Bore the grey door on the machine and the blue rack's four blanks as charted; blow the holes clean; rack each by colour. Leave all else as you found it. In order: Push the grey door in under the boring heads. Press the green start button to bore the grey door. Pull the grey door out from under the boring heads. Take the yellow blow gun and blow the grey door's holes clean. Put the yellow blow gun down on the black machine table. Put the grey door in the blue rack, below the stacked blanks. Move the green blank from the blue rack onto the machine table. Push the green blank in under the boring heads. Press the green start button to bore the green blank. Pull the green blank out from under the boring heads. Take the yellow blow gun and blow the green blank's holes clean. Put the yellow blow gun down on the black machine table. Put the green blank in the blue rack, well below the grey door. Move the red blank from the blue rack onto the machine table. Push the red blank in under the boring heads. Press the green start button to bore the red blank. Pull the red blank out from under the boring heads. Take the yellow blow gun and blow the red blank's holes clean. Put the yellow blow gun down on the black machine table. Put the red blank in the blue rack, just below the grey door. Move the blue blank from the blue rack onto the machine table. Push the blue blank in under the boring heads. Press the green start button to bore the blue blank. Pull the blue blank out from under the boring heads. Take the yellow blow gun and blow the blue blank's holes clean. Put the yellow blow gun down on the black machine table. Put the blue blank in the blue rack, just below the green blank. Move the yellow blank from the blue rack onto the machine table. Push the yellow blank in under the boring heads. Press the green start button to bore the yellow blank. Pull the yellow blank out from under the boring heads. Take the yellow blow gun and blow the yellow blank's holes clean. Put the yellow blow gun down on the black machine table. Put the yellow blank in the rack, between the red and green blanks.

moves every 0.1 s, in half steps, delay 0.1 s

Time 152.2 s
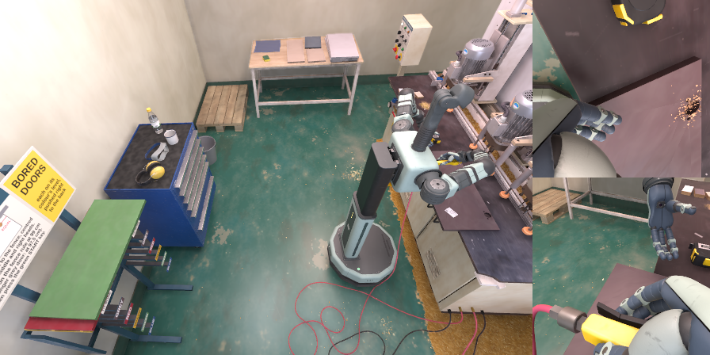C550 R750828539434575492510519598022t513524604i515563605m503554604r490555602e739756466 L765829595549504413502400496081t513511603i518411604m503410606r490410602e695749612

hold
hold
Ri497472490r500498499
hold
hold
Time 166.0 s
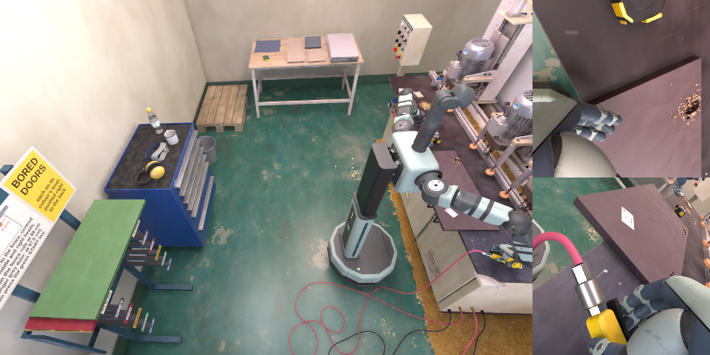C550 R765845394494600498504502600026t519523603i517565605m504559605r490559602e727746388 L764829594549504413502400496081t513511603i518411604m503410606r490410602e695749612

R445452578489512524500t494536481
R447454580489512524500
R453460582489512522500
R460466588489512522500
R472474595491512524500t496536481i500475492m500486494r500493498
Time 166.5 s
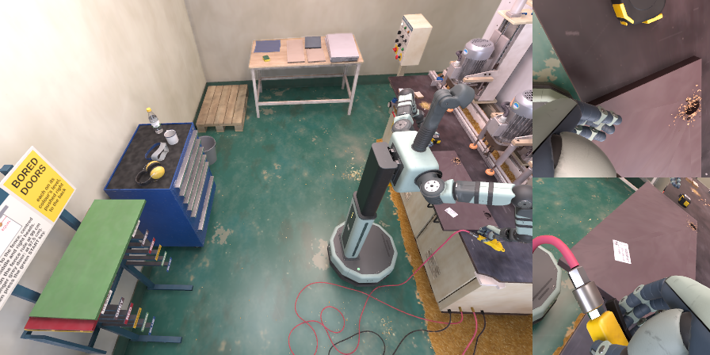C550 R751833414473596490515515598026t516523604i517565605m504560605r490559602e729724404 L764829595549504413502400496081t513511603i518411604m503410606r490410602e695749612

R480480601491512524500
R484484603491510522500
R488488604493508520500
R492490602495504516500
R498492602498500510500t496537481i500476493m501487495r501496499
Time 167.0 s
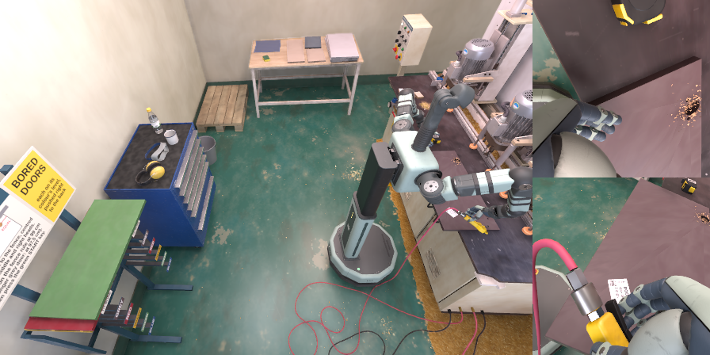C550 R745828438454588486521527594027t515522604i518564605m503559605r489558602e732718419 L765829595549504413502400496081t513511603i518411604m503410606r490410602e696749612

R504494600502496504500
R506496600504492502500
R508496602506490502500
R510496602506490500500
R508498602506490500500
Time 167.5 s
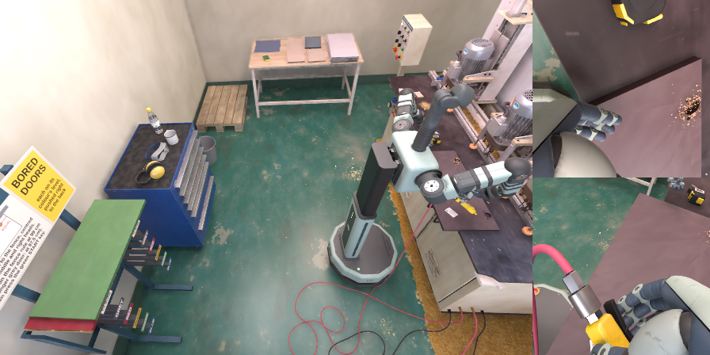C550 R746827470448584484517529594027t514522604i519564605m504559605r490559602e736720434 L764829595549504413502400496081t513511603i518411604m503410606r490410602e696749612

R508496602506490500500
R508496600506490500500
R508496600506490500500
R508496600506492500500
R508494600506492502500t499538480i498479494m500488496
